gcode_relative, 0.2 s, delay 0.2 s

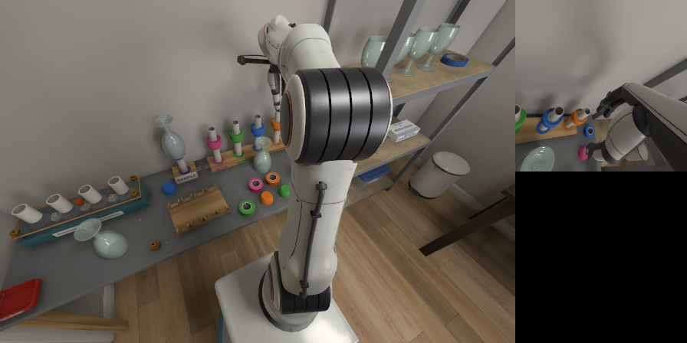R 642 -282 340, -3 -12 -99, 79 -61 5, 75, tips 22 18 177, 34 114 178, 9 115 178, -14 57 93, -31 56 84. Base. Camera 10 122 763, 58 -28 -76, -44 -90 0

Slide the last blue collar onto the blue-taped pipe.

G91 G1 X-1.8 Y-31.8 Z-19.2 A-2.0 B0.8 C6.5 S74.8
